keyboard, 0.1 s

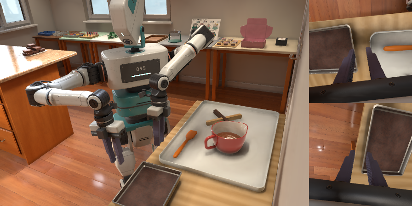R -188 620 781, 12 99 -6, 90 -14 -42, 28. L -22 620 893, -6 99 -12, 42 13 90, 28. Base. Camera 762, -3 44 90, 100 7 0

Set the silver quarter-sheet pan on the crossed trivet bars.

R> d4 f11 s13 L> d4 f11 s13
